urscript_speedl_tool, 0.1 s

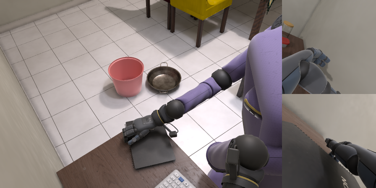R -78 818 518, -45 89 -10, -87 -46 -19, 0, tips 59 81 68, 26 79 101, 7 79 101. L 74 469 73, -87 22 -44, -47 -6 88, 83, tips 17 11 104, 26 -92 107, 7 -92 107. Camera 1608, -5 73 68, 100 6 0

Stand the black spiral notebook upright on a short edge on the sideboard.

speedl(in_tool([-0.058, -0.093, -0.047, -0.01, -0.07, 0.05]), a=5) # right
rq_move(255) # right
set_thumb([0.000, 0.000, 0.000]) # right
set_index([0.000, 0.000, 0.000]) # right
set_middle([0.000, 0.000, 0.000]) # right
speedl(in_tool([0.000, 0.000, 0.000, 0.00, 0.00, 0.00]), a=5) # left
rq_move(0) # left
set_thumb([0.000, 0.000, 0.000]) # left
set_index([0.000, 0.000, 0.000]) # left
set_middle([0.000, 0.000, 0.000]) # left
